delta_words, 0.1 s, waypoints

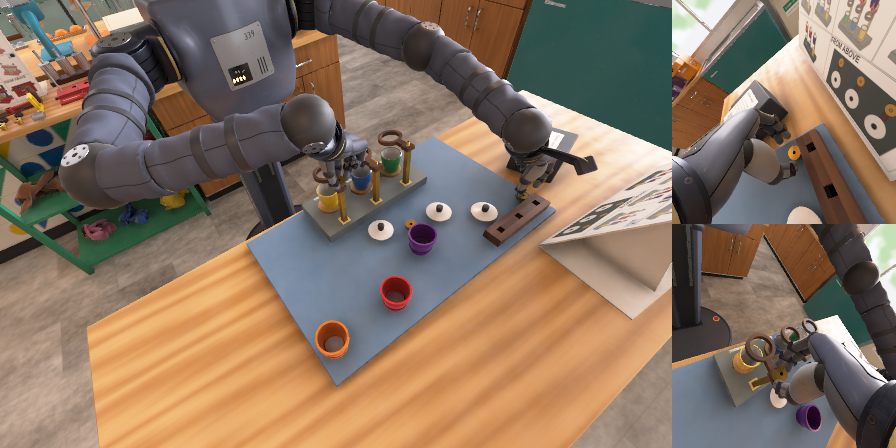R -38 423 454, -1 100 -1, 37 1 93, 17, tips 13 31 124, 24 63 125, 6 63 125, -10 41 58, -21 40 52. L 384 536 503, 0 100 0, -79 1 -61, 36, tips 15 -21 124, 24 -72 125, 6 -72 126, -10 -40 66, -21 -39 60. Base. Camera 589, -8 78 62, 99 10 0

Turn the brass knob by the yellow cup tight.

R up 1 away 1 cw 36 tipright 1 close 14t503511497i499494498m500495498r500501499l500501499 L right 0 close 1t500500499i500500500m500500500r500500500l500500500 B500500500
